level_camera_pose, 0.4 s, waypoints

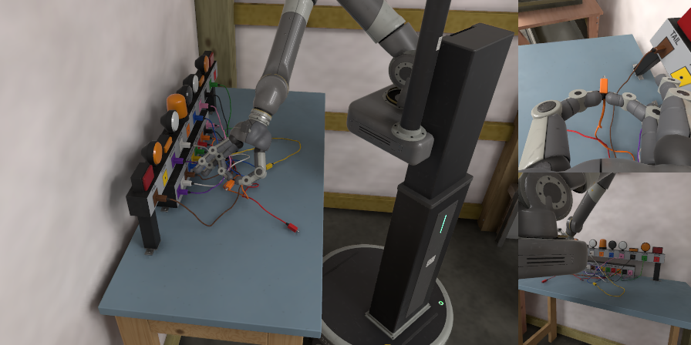R -74 749 965, -40 69 -60, -89 -12 45, 5, tips 0 -17 159, 30 94 177, 0 12 161, -30 95 176. Base. Camera 1778, 0 60 80, 100 0 0
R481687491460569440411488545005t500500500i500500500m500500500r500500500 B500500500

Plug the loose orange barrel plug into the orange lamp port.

R475679512441564450429489570000t500511494m500483490
